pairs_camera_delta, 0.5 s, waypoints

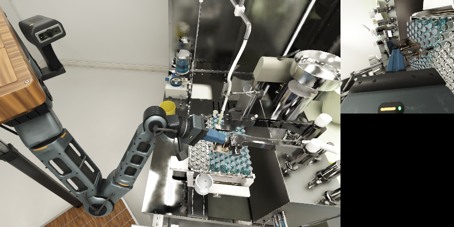R 163 80 587, 93 27 25, -36 59 72, 0. Camera 1686, 0 -65 -76

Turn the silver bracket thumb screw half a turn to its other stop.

position x=+11 y=+11 z=-3 rotation rx=-0.5 ry=-0.5 rz=-0.1 grip=+5
